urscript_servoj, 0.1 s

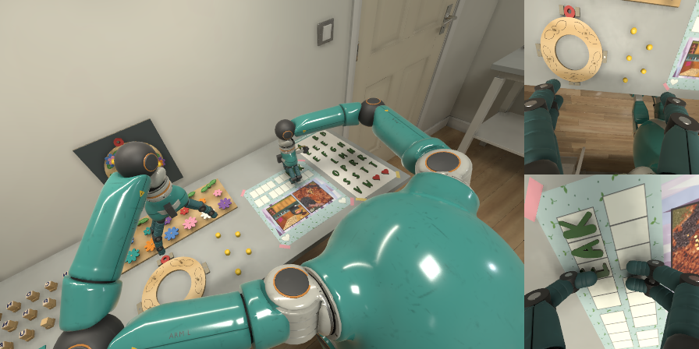R joints 110 52 -72 94 -90 90 81, 539 -97 4, 0 0 -100, -97 24 0, 33, tips 0 -26 129, 12 25 131, -12 24 131. L joints 106 101 -37 115 -60 115 -39, 385 339 235, 0 -1 -100, 0 -100 1, 126, tips 0 75 145, 12 -74 147, -12 -74 147. Torso joints 343. Base. Camera -43 298 717, 66 -30 -69, -55 -82 -17
servoj([1.9270, 0.9115, -1.2590, 1.6491, -1.5724, 1.5693, 1.4135]) # right
rq_move(188) # right
set_thumb([0.000, -0.026, 0.129]) # right
set_index([0.012, 0.025, 0.131]) # right
set_middle([-0.012, 0.024, 0.131]) # right
servoj([1.8469, 1.7558, -0.6434, 2.0000, -1.0485, 2.0111, -0.6782]) # left
rq_move(0) # left
set_thumb([0.000, 0.075, 0.145]) # left
set_index([0.012, -0.074, 0.147]) # left
set_middle([-0.012, -0.074, 0.147]) # left
set_torso([0.343])
set_base([0.000, 0.000, 0.0000])

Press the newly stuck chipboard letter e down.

servoj([1.9578, 0.9305, -1.2771, 1.6605, -1.5377, 1.5689, 1.4128]) # right
rq_move(187) # right
set_thumb([0.000, -0.027, 0.131]) # right
servoj([1.8501, 1.7548, -0.6419, 1.9994, -1.0471, 2.0141, -0.6760]) # left
